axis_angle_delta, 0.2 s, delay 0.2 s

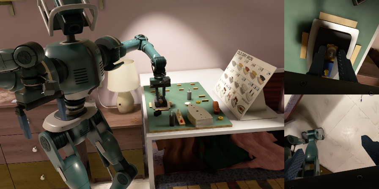R 307 -370 275, 0 0 -100, 0 -100 0, 110. L 266 364 66, 0 0 -100, -80 -60 0, 24. Base. Camera 901 -714 603, -53 76 -38, 83 56 -6

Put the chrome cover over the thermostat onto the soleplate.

right position: 0.0 0.0 0.0
left position: 2.8 -0.5 4.7; rotation: -0.02 -0.09 1.00 1.4
